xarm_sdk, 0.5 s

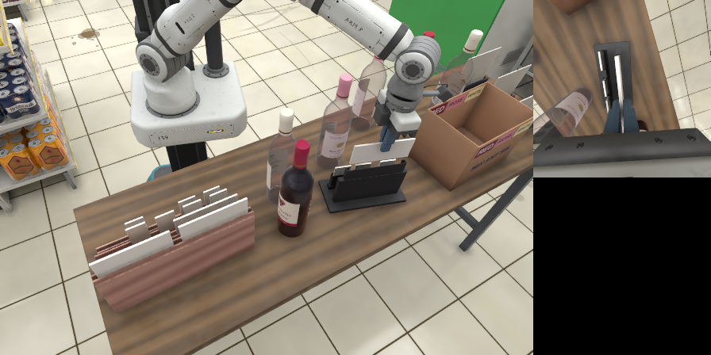R 475 486 212, 0 -1 -100, 100 -1 0, 4. Camera 1011 76 822, -62 15 -77, 21 98 2
arm.set_servo_cartesian([474.7, 485.6, 212.1, 180.0, 0.4, 89.3])
arm.set_gripper_position(30)

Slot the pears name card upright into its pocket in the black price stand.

arm.set_servo_cartesian([474.0, 485.0, 199.4, 180.0, 0.4, 89.3])
arm.set_gripper_position(0)
